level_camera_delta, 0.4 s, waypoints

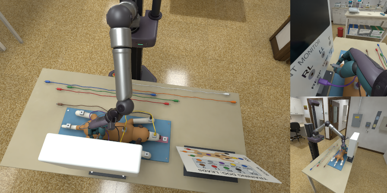R -183 873 191, -11 81 -57, -98 0 19, 1, tips 17 37 124, 16 59 125, 7 45 63, -10 43 56, -22 42 51. Base. Camera 1079, 5 90 44, 100 -5 0

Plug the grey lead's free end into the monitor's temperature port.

R500498495500500500499t500506498i501492498m500500500r500501500l501499500 B500500500
